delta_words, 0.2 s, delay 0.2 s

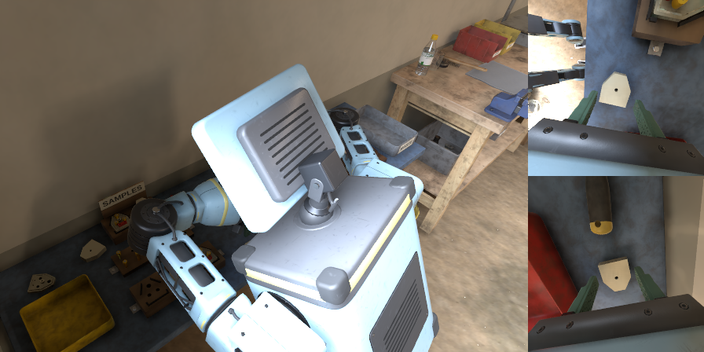R 10 932 1072, 0 100 0, -66 0 75, 64. L 38 927 703, 0 100 -1, -62 0 79, 64. Base. Camera 973, 5 68 73, 100 -7 0

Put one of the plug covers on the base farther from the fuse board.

R right 0 L left 1 down 5 near 1 tipaway 0 B500500500
